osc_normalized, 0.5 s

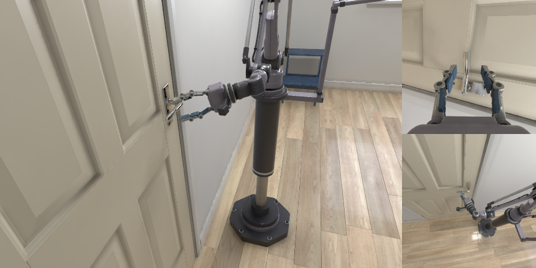R 493 -212 1038, 32 -91 -27, 9 -26 96, 55. Camera 1202 124 1448, -78 -31 -55, -33 94 -7

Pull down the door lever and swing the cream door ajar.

[0.075, -0.201, -0.074, 0.000, 0.000, 0.000, -0.02]
